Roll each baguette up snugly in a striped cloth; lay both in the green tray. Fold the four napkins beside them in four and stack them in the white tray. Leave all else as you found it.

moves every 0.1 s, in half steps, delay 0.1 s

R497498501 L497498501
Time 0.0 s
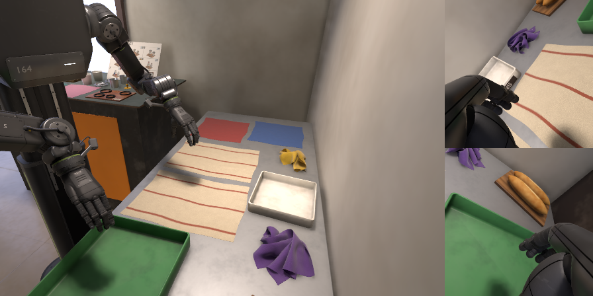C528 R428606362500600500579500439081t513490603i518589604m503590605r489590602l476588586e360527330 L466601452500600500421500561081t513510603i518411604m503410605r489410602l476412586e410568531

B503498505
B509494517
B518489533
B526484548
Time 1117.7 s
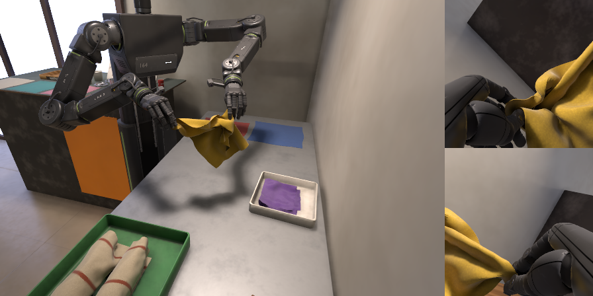C528 R465571418554576464541439432000t512533606i517543606m505542606r489539603l477540592e362580452 L509571433503588453496547588000t518444595i518434606m504465603r489462602l477460591e534512538

hold
hold
hold
hold
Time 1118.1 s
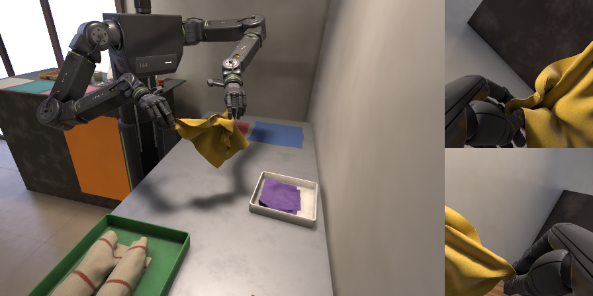C528 R465571417554576464541439432000t512533606i517543606m505542606r489539603l477540592e360580452 L509571433503588453496547588000t518444595i518434606m504465603r489462602l477460591e534512538

R496500502
R495500501
R491498499
R488498497
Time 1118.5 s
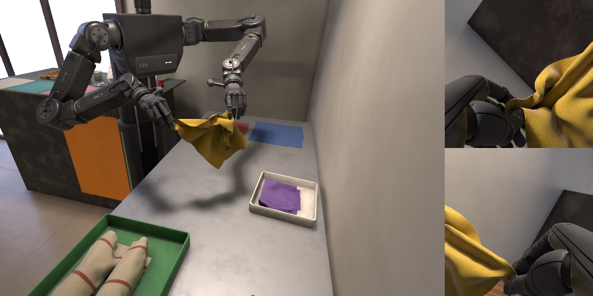C528 R464571417554576464541439432000t512533606i517543606m505542606r489539603l477540592e360580452 L509571433503588453496547588000t518444595i518434606m504465603r489462602l477460591e534512538

R488498497
R489498498
hold
hold
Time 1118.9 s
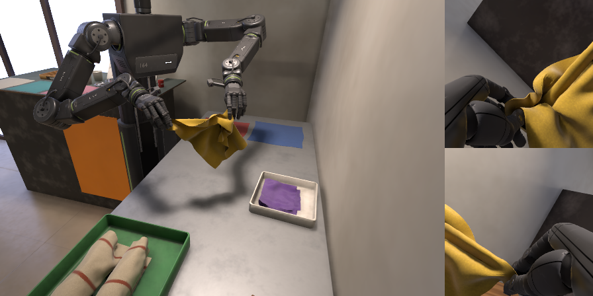C528 R462571417554576464541439432000t512533606i517543606m505542606r489539603l477540592e358579452 L509571433503588453496547588000t518444595i518434606m504465603r489462602l477460591e534512538

hold
hold
R496500502
R495500501
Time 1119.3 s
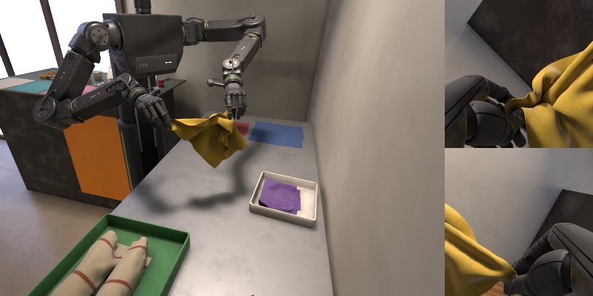C528 R462571416554576464541439432000t512533606i517543606m505542606r489539603l477540592e358578452 L509571433503588453496547588000t518444595i518434606m504465603r489462602l477460591e534512538

R491500499
R487498499
R487498499
R489498498
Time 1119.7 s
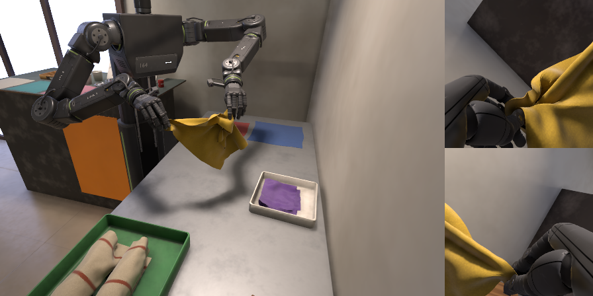C528 R461571416554576464541439432000t512533606i517543606m505542606r489539603l477540592e356578452 L509571433503588453496547588000t518444595i518434606m504465603r489462602l477460591e534512538

hold
hold
hold
hold
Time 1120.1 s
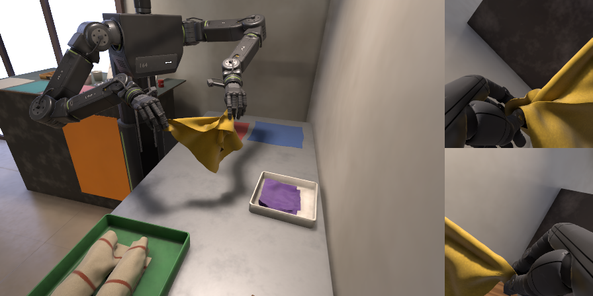C528 R460571416554576464541439432000t512533606i517543606m505542606r489539603l477540592e355577452 L509571433503588453496547588000t518444595i518434606m504465603r489462602l477460591e534512538

R496498502
R495498501
R490498501
R487498499
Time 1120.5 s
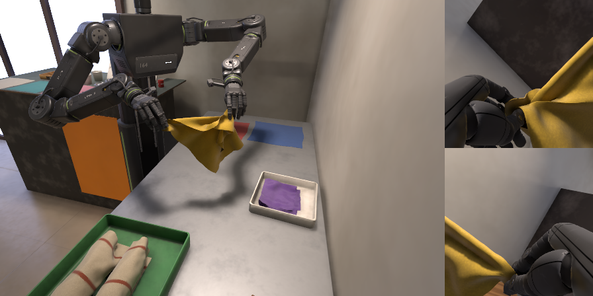C528 R460571415554576464541439432000t512533606i517543606m505542606r489539603l477540592e355577452 L509571433503588453496547588000t518444595i518434606m504465603r489462602l477460591e534512538

R487498499
R489500498
hold
hold
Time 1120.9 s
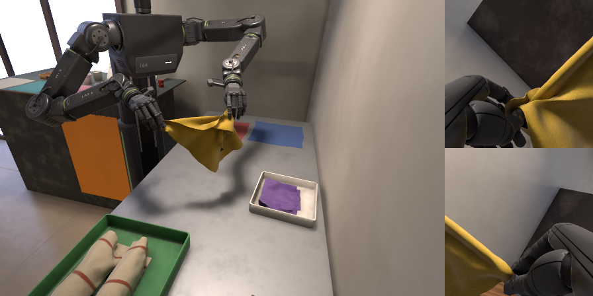C528 R458571415554576464541439432000t512533606i517543606m505542606r489539603l477540592e352576452 L509571433503588453496547588000t518444595i518434606m504465603r489462602l477460591e534512538

hold
hold
L501498503
hold
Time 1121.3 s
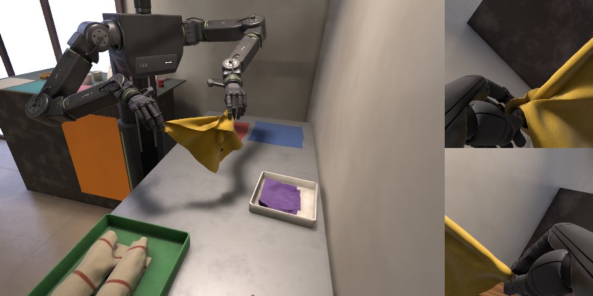C528 R458571415554576464541439432000t512533606i517543606m505542606r489539603l477540592e352576453 L509571433503588453496547588000t518444595i518434606m504465603r489462602l477460591e534512538

hold
hold
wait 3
R496498502
R495498501
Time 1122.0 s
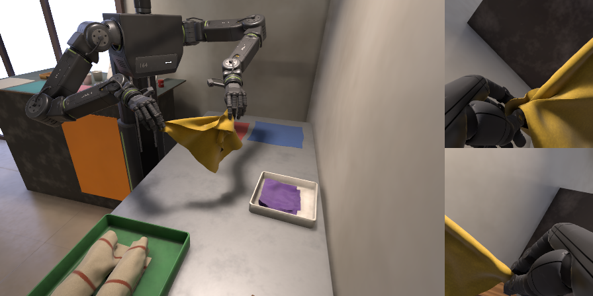C528 R458571415554576464541439432000t512533606i517543606m505542606r489539603l477540592e352576453 L509571433503588453496547588000t518444595i518434606m504465603r489462602l477460591e534512538

R493498500
R491498499
R491498499
R491498499
